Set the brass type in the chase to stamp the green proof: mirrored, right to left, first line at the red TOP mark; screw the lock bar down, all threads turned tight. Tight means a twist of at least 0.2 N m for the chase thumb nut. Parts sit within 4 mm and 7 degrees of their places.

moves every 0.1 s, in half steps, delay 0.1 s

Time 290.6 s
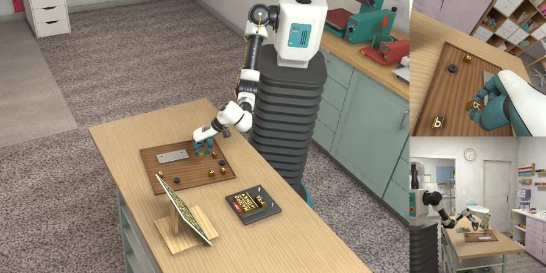C538 R511782582500600500400500508003t516534624i516558625m507545563r489543556l478542551e563751655

R531496508502520500500
R512496505502508500500
hold
hold
hold
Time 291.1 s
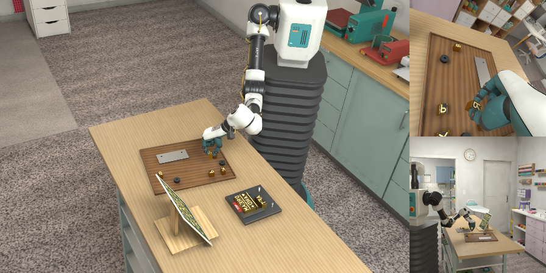C538 R518782583500600500403500526003t516534624i516558625m507545563r489543556l478542551e568749652

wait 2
B501500504
B503502516
B506504532
B509505548
B512506560
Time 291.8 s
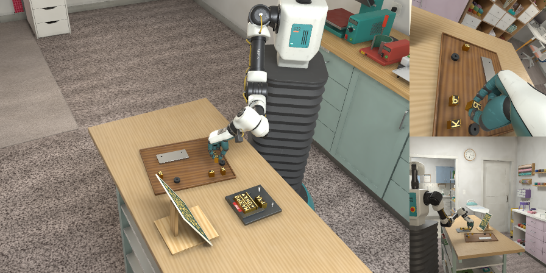C538 R527781576500600500402500519003t516534624i516558625m507545563r489543556l478542551e570749648

R504498498 B513508567
B513508567
B512507564
B511506555
B508505542
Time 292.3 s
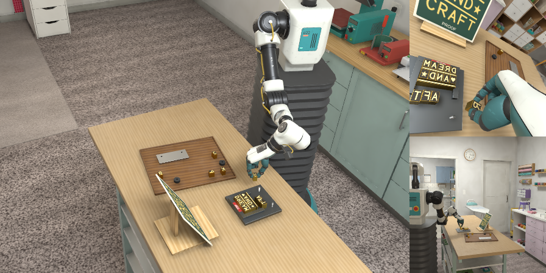C538 R563782550500600500400500496003t516534624i516558625m507545563r489543556l478542551e588749632

B505503525
hold
hold
hold
hold
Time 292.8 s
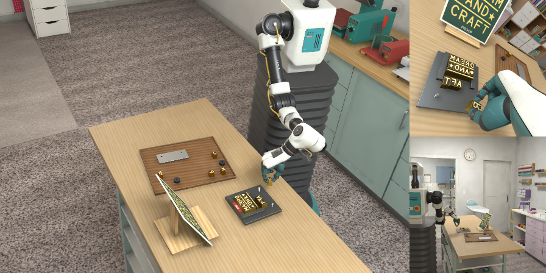C538 R573782546500600500401500489003t516534624i516558625m507545563r489543556l478542551e594750627

hold
hold
hold
hold
hold
R501502490500502502500
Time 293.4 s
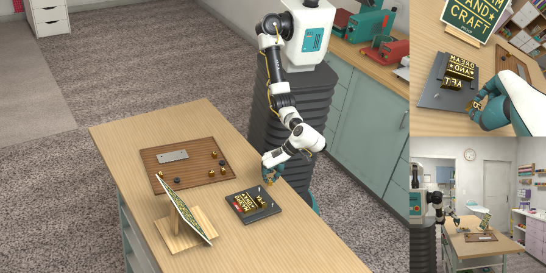C538 R573782546500600500401500489003t516534624i516558625m507545563r489543556l478542551e595749627

R500510476
R500518470498504502500
R500524474498504502500
R501530484
R502532496
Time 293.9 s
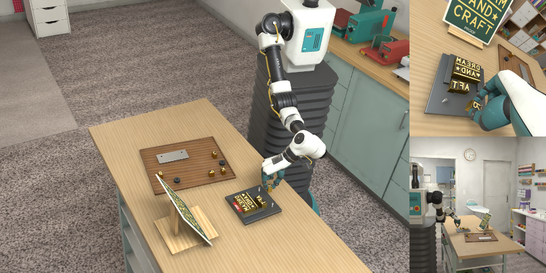C538 R573786540498600500400498492003t516534624i516558625m507545563r489543556l478542551e595745623

R502528502
R502520504t503520493i503480492
R502508502t501507498i501493498
Rt500499500i500501500
Rt500497500i500503500
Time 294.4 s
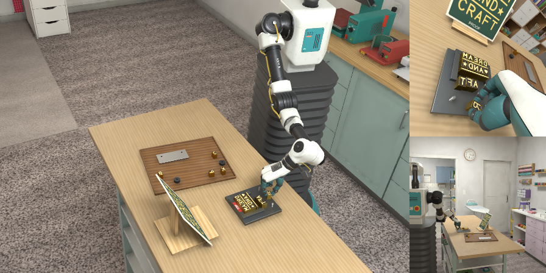C538 R573793539498600500400498492003t516533624i516559626m507545563r489543556l478542551e595745622

Rt500495500i500505500
Rt500489500i500512499m500498503r500498504l501499504
Rt499491500i499510499m500498505r500499503l500499503
Rt499495500i499506500m500499508r500498507l501498506
R500496502t500499500r500499504l500499503
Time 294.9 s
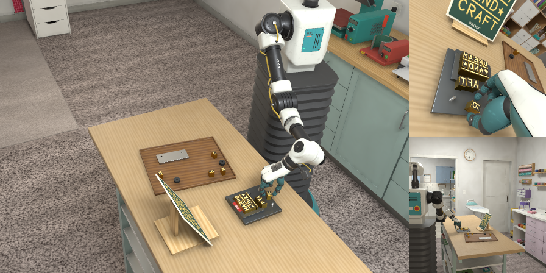C538 R573793539498600499400498492018t515524624i515570625m507543566r490542559l478541553e595745622

Rm499501506r500500504l500500503
R500496502500498500500m499500502r500500502l500500502
R502496504500492498500m500500502r500500502
R500496504500482498500m500500501r500500502l501500502
R500498504500458498500r500500502
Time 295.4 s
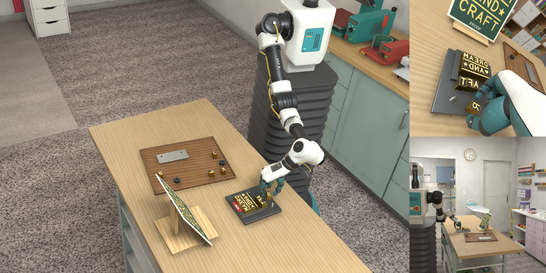C538 R573793539499600500401499490020t515522624i515571626m506543573r490541564l478540558e595745623

R500498504500430498500l501500501
R500498506500410500500m500500501r500499501
R500496504500400500500
R500496502500394500500
R500496502498392500500
